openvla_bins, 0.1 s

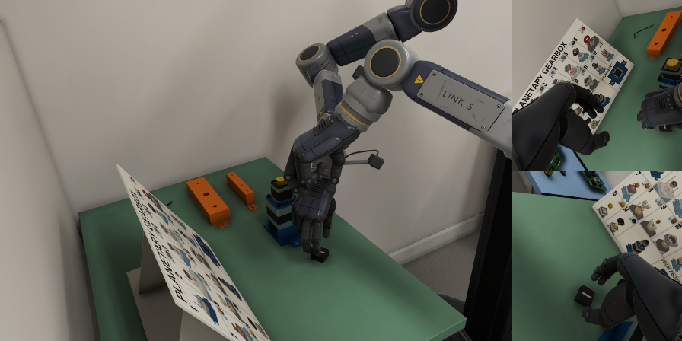R 139 151 882, 9 88 47, -54 44 -72, 46, tips 15 16 124, 23 77 126, 6 77 125, -10 40 66, -22 39 60. L 106 28 715, 9 88 47, 99 -4 -11, 30, tips 15 -24 124, 24 -70 125, 6 -69 125, -10 -40 66, -21 -40 60. Base. Camera 607, -9 -88 -47

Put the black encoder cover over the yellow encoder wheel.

128 132 129 128 128 128 120 128 128 128 128 128 128 128 128 128 128 128 128 128 128 128 128 128 128 128 128 128 79 128 128 128 128 128 128 128 128 128 128 128 128 128 128 128 128 128 128
